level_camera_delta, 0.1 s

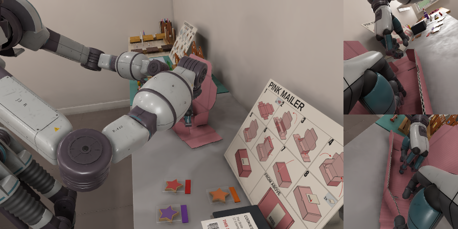R 17 512 934, 0 99 -14, -2 14 99, 26, tips 24 26 133, 25 91 135, 8 55 93. L -17 554 1087, 15 94 -31, -54 34 77, 0, tips 29 -54 100, 26 -62 154, 9 -54 93. Base. Camera 571, -4 45 89, 100 9 0

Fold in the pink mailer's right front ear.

R511516505500500501501t500500500i500500500m500500500 L496522503503501502500t500500500i502514495 B500500500
